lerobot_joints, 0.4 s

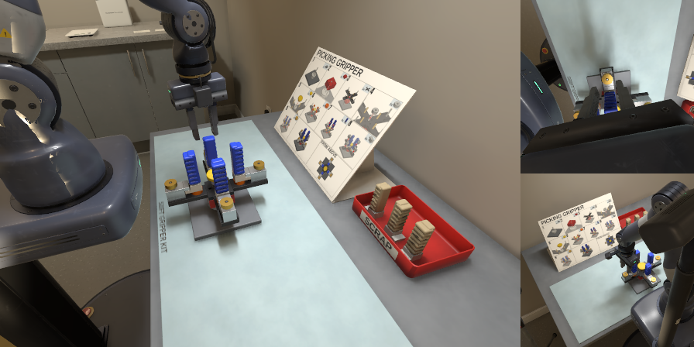R joints -17 22 121 0 36 98, 334 85 172, 1 1 -100, 99 16 1, 33. Torso joints 538. Base. Camera 293 -478 466, 23 76 -61, 95 -31 -3
{"j1.pos": -17.0, "j2.pos": 21.5, "j3.pos": 121.5, "j4.pos": 0.3, "j5.pos": 36.4, "j6.pos": 97.6, "grip.pos": 30, "t1.pos": 537.6, "forward.pos": 0.0, "left.pos": 0.0, "turn_left.pos": 0.0}

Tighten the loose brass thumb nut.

{"j1.pos": -17.1, "j2.pos": 7.6, "j3.pos": 118.7, "j4.pos": 0.1, "j5.pos": 53.5, "j6.pos": 65.5, "grip.pos": 72, "t1.pos": 537.5, "forward.pos": 0.0, "left.pos": 0.0, "turn_left.pos": 0.0}
